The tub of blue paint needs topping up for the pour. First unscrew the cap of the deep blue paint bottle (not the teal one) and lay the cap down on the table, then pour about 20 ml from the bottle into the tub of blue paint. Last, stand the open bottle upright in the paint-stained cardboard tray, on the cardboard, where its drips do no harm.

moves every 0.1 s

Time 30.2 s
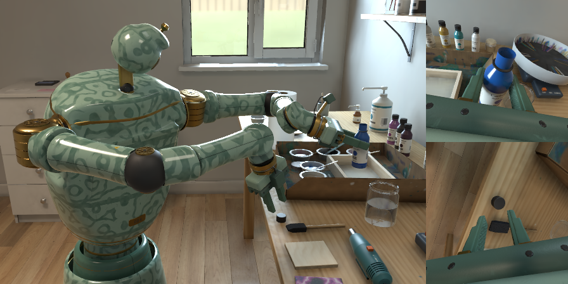C518 R537626493531592522571462560035e460579443 L603591519594533488486503401040e547580597

R474476474
R483487483
R494495494
hold
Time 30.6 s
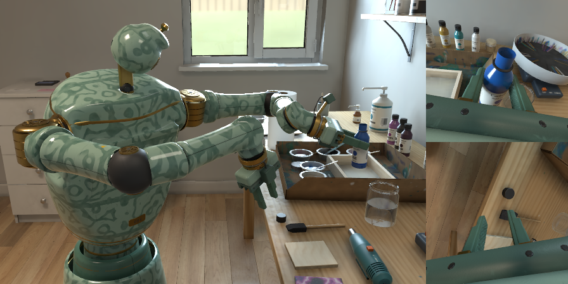C518 R531621487531593522571462560035e455576434 L603591520594533488486503401040e547580597

hold
hold
hold
hold
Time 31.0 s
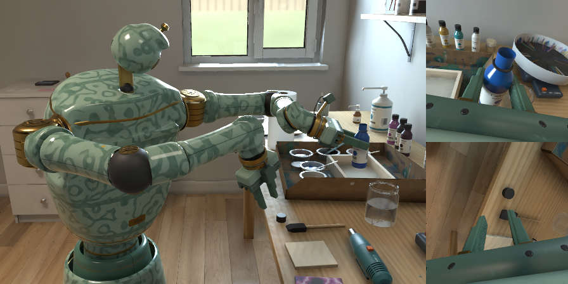C518 R531621487531593522571462560035e455575434 L603591519594533488486503401040e547580597

hold
hold
hold
hold
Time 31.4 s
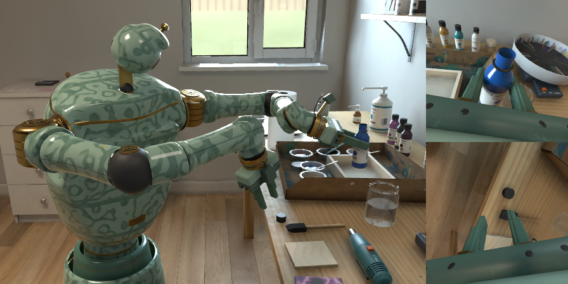C518 R531621487531593522571462560035e455575434 L603591519594533488486503401040e547580597

hold
hold
hold
hold
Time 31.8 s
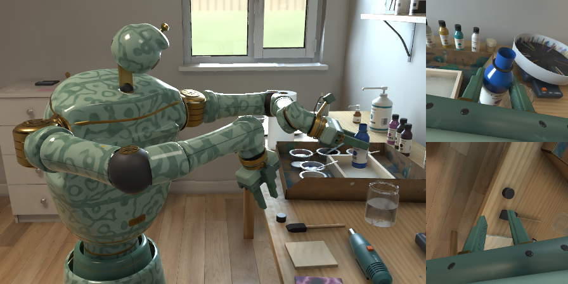C518 R531621487531593522571462560035e455575434 L603591519594533488486503401040e547580597

hold
hold
hold
R499497501 L499500500
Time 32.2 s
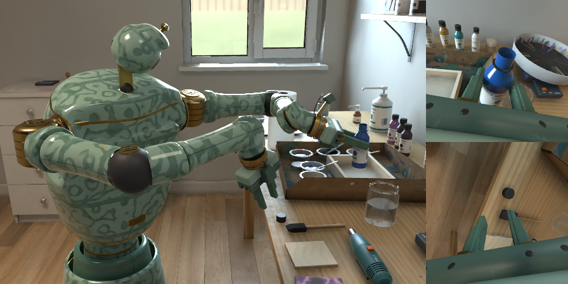C518 R531621487531593522571462560035e455575434 L603591519594533488486503401040e547580597

R499495501e499492502 Le499497500
R499492501e498487503
R499490501e497486504 Le498493500
R499490500e497486504 Le498492500
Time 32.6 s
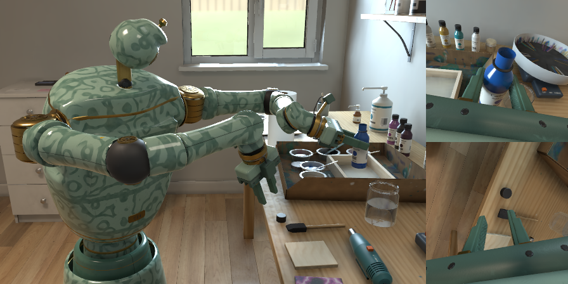C518 R531618488531593522571462560035e454571435 L603591519594533488486503401040e547578597

R500488500e497483505 L500500500e498491500
R499485500e496481505 Le497490500
R499483500e496480506 Le497488500
R499482500e495479507 L498500500e496487500
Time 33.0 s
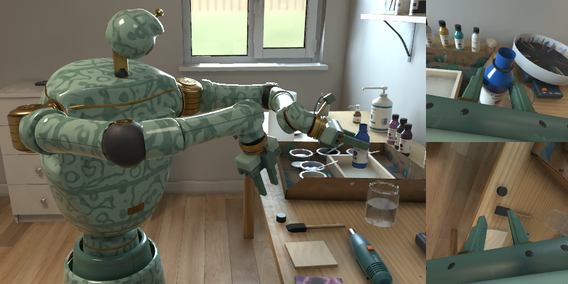C518 R531611487531593522571462560035e452563437 L604592519594533488486503401040e545574597

R499482501e496478508 Le496487499
R500480501e495476508 Le496485499
R499479501e495476508 Le496485499
R499478500e495475508 Le496484499
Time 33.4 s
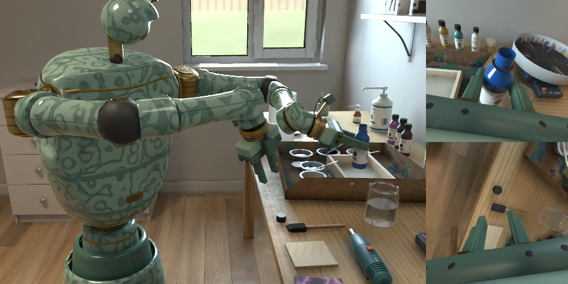C518 R531603487531593522571462560035e450553441 L604592519594533488487503401040e544568597

R499478500e495476508 Le496485499
R500477500e496476509 Le496485498
R499477500e496476509 Le496486498
R499477500e496475508 Le496485498
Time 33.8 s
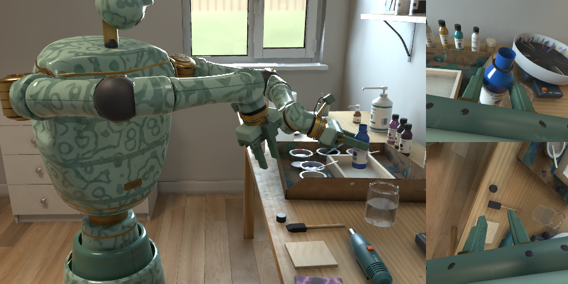C518 R531593487531593522571462560035e448542444 L604592519594533488487503401040e542561596

R499477500e496476508 L498499500e496486497
R500477500e496477509 Le496486497
R500478500e497477509 Le496485497
R499479501e497478508 Le496486497
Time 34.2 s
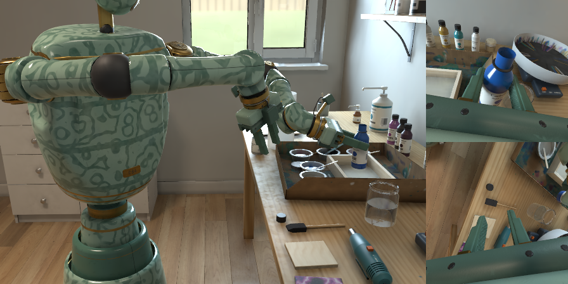C518 R531583487531593522571462560035e447532448 L604592519594533488487503401040e540555594

R499481501e497479508 Le496487497
R500481500e497480508 Le496487496
R500482500e497481508 L498499500e496486496
R499484500e498482507 Le496487496
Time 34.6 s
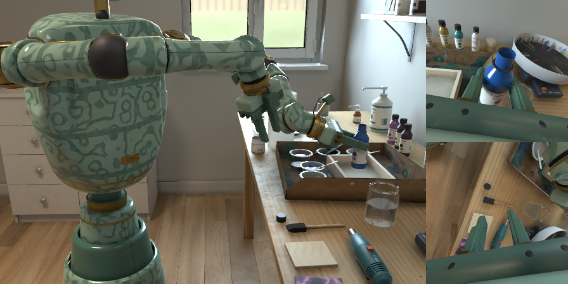C518 R531576487531593522571462560035e446523451 L603592519594533488487503401040e538549592

R499486500e498484506 Le496490497
R499488500e499487505 L499498500e497491498
R500489500e499489504 Le498492498
R500490500e499491504 Le498494499
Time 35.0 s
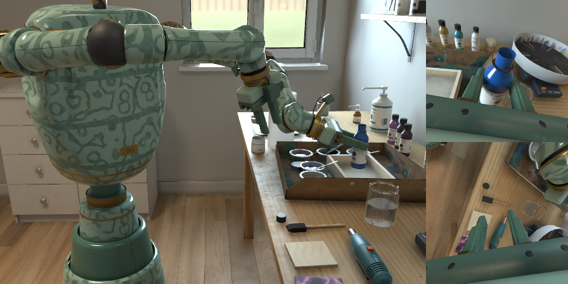C518 R531571487531593522571462560035e445517454 L603592519594533488487503401040e537546590

R499492500e499492502
R499495500
hold
hold
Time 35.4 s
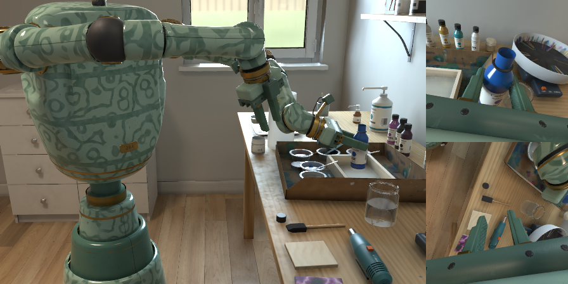C518 R531570487531593522571462560035e445515454 L603592519594533488487503401040e537545590

hold
hold
hold
R498501498 L498499504501501500500
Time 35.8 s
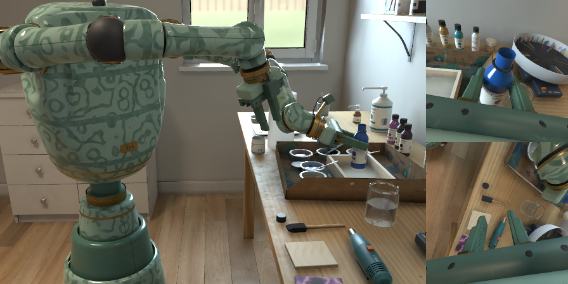C518 R531569487531593522571462560035e445515454 L603591519594533488487503401040e537545590

R489514488 L493502521506501503500
R478528478 L487506538512502506500
R472534473 L484507547515502507500
R472533472500501500500 L484507548516502508500
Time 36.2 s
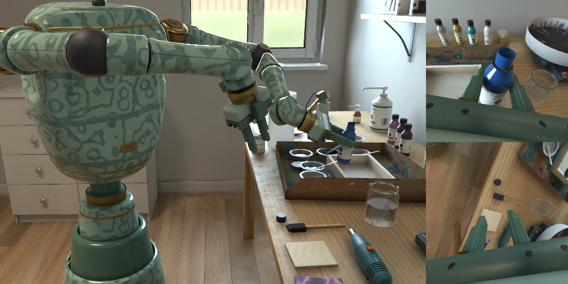C518 R522581478531593522571462559035e438520444 L598594535590542492483519403040e535541601

R472529470498503500500 L484508549516502508500
R470525467496505499500 L484509550516502508500
R467519464495508498500 L484508549516502508500
R466515462494511498500 L484507549516502508500
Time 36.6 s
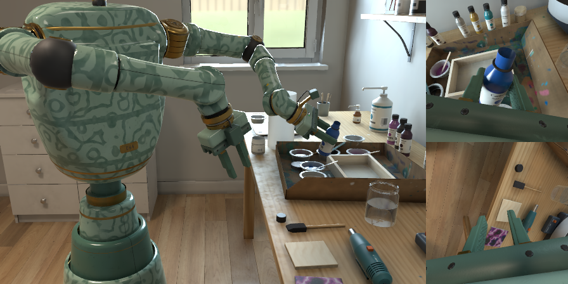C518 R511591465534593515574464556035e426523431 L592598554585552499477536410040e530535615

R465513460493512498500 L484507549516501507500
R466512461492512497500 L484508549516501507500
R466512460492512497500 L483508550517502508500
R465512460493512498500 L483507550516502508500
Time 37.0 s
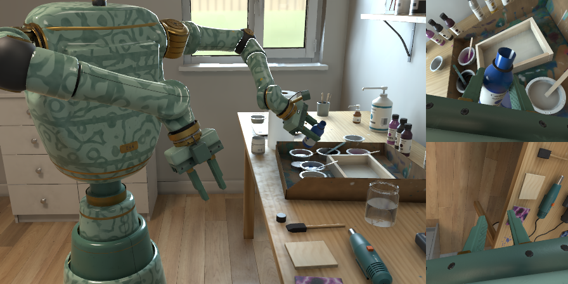C518 R494597446540592496583466544035e411522422 L585601578579561512468556423040e524529627

R465512461493512498500 L484507548515502508500
R465512460492512497500 L485508546515502507500
R465513460492512497500 L489510534511501505500
R467512463493511498500 L493512519506500503500
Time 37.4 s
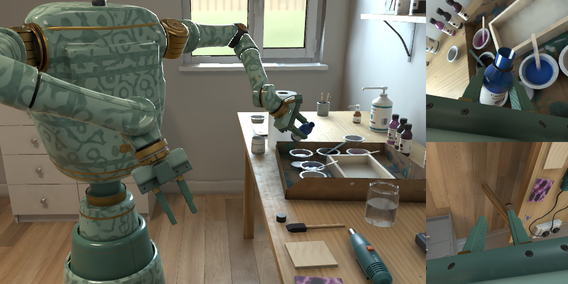C518 R478603429541589479588467533035e396523417 L579606594574564521461566435040e518525634

R479507477496507499500 L497508508
R493502492 L499502502501500500500
hold
hold
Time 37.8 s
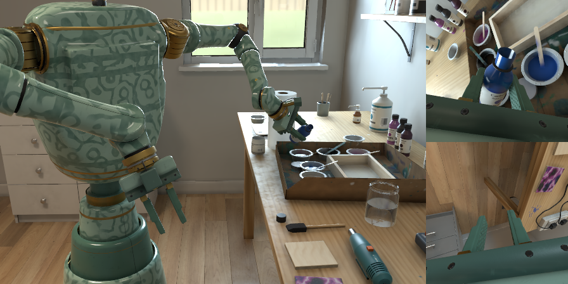C518 R475604426541588475589467530035e391524416 L579607595573564522461566436040e518525634

hold
hold
L500499499
hold
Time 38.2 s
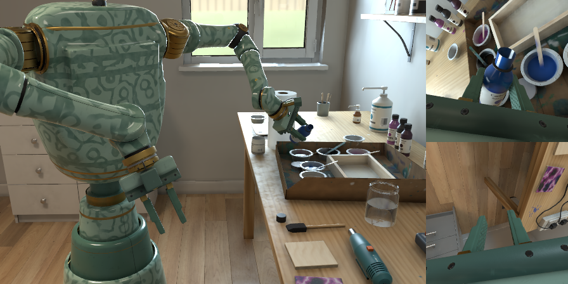C518 R475604425541588475590467530035e391524416 L579607595573564522461566436040e518525633

L500499499
hold
hold
hold
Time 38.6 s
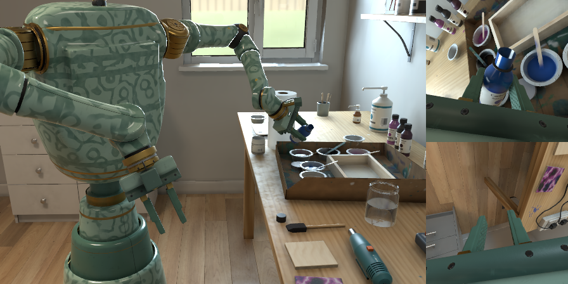C518 R475604425541588475590467530035e391524416 L579607595573564522461566436040e518525633

hold
hold
hold
hold
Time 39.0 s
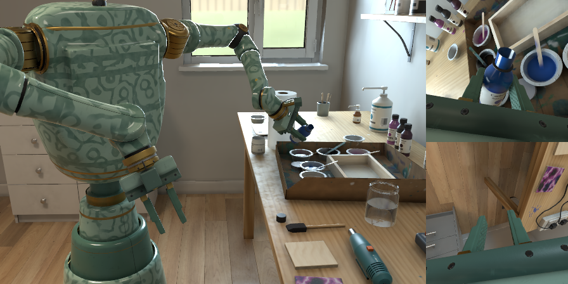C518 R475604425541588475590467530035e391524416 L579607595573564522461566436040e518525633

hold
hold
hold
hold
